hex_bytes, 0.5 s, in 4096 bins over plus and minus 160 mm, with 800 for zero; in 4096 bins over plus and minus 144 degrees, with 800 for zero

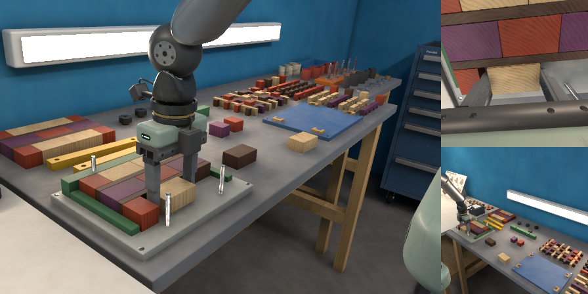R -58 304 543, 0 100 0, 61 0 80, 71. Base. Camera 351, 3 38 92, 100 -7 0

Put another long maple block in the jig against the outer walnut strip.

8058018328017F8800446800800800
